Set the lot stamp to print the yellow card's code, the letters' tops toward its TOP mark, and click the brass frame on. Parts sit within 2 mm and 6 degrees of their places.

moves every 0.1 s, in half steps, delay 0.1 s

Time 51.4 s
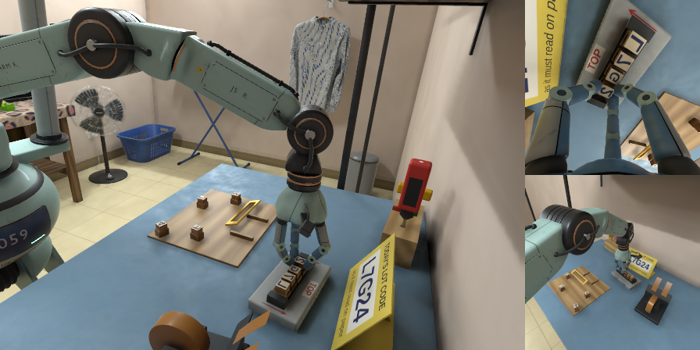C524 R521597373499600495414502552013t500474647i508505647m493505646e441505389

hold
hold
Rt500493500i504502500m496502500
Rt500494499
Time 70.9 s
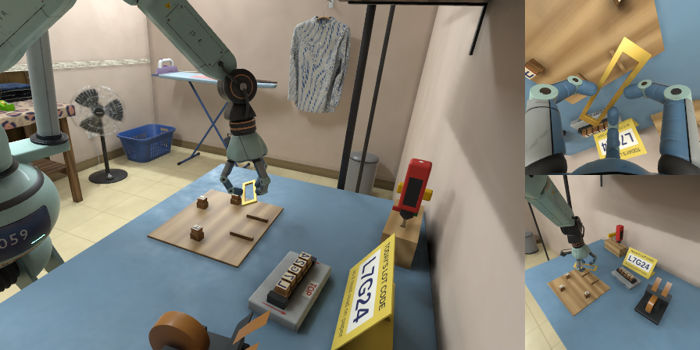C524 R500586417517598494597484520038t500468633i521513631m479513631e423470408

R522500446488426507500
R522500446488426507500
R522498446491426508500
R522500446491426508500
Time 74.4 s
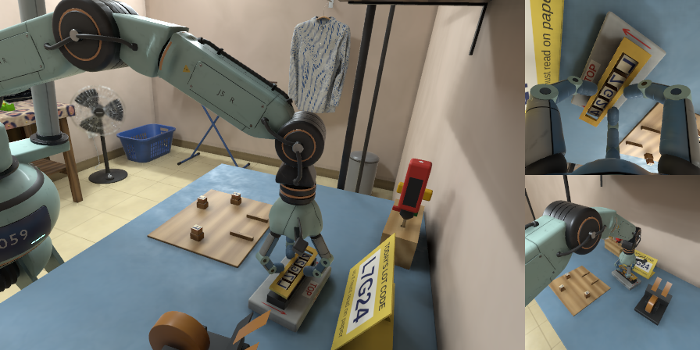C524 R519597367502600501414501552038t500468633i521513631m479513631e439502384

R499500503497500502500
R495500503
R494502501
R496500500
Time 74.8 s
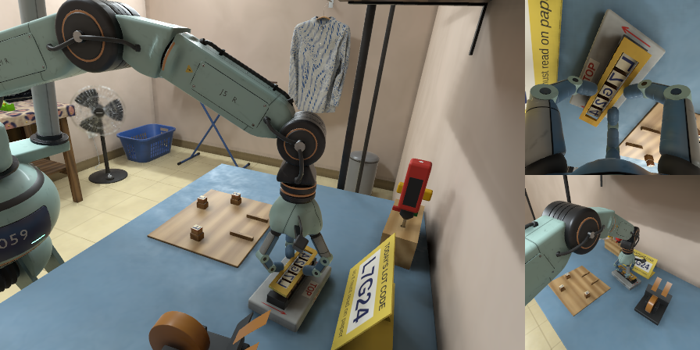C524 R518598368501600500414501552038t500468633i521513631m479513631e439502384

R497500499
R499502498
R500504500497500499500
R500506500498500497500
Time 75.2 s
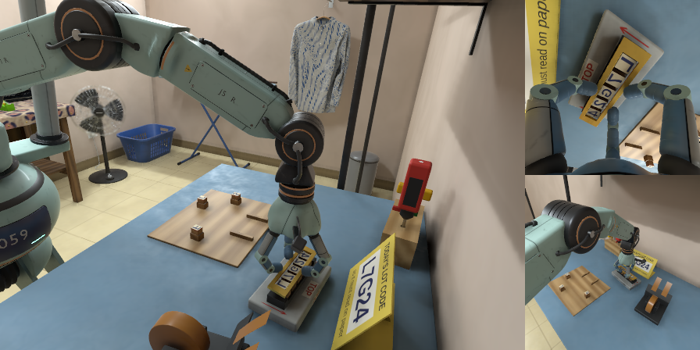C524 R518598368501600499414502552038t500468633i521513631m479513631e439501384

R500504500497500495500
hold
hold
R502500499
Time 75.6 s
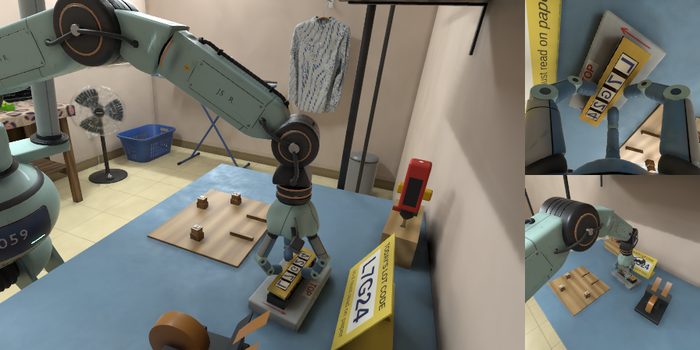C524 R518599368503600498415504552038t500468633i521513631m479513631e439500385

hold
hold
hold
hold
R501502502497500495500
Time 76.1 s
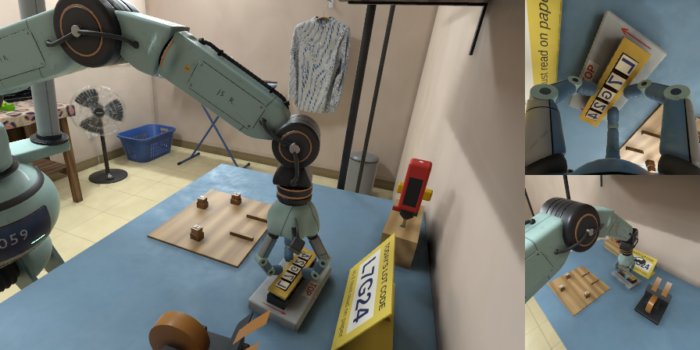C524 R518599367503600498415504552038t500468633i521513631m479513631e439500385

R501506502494500490500
R498508501493500488500
R498506501493500488500
R500504500
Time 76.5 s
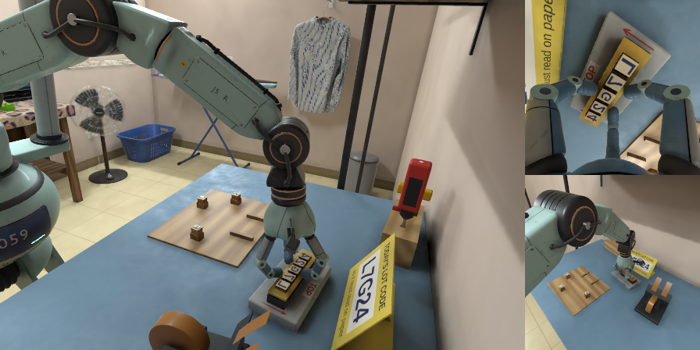C524 R518600367511599493415514551038t500468633i521513631m479513631e437495386

R500504500
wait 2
Rt500504499i499498500m501498500
R500498500t500501502i504501503m497501503
Rt500498504i509504506m491504506
